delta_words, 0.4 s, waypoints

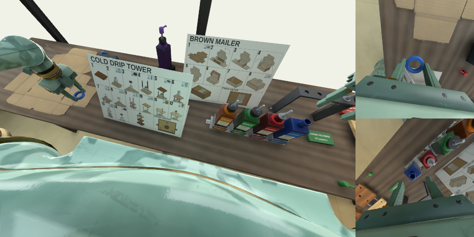R 453 296 172, -1 100 0, -75 -1 66, 56. L -461 446 339, 1 100 0, 33 0 94, 45. Base. Camera 568, 0 90 43, 100 0 0

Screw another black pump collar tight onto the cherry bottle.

R right 86 down 31 near 24 ccw 5 L right 0 close 3 B500500500
